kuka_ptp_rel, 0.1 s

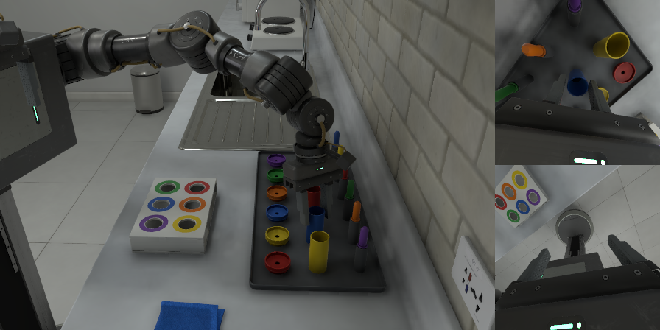R joints 146 22 -84 126 -74 57 -154, 296 -113 342, 0 0 -100, 0 -100 0, 110. L joints 104 4 -131 42 -57 38 99, 735 174 71, 15 -14 -98, -64 -77 1, 42. Torso joints 717. Base. Camera 909 -556 606, -35 80 -49, 92 40 -2

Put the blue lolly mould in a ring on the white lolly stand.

R: PTP_REL {A1 -0.04, A2 -0.06, A3 -0.12, A4 -0.13, A5 -0.06, A6 -0.06, A7 -0.18}
L: PTP_REL {A1 -0.12, A2 -0.16, A3 -0.22, A4 -0.41, A5 0.07, A6 0.29, A7 -0.10}
L: GRIP(31.6)
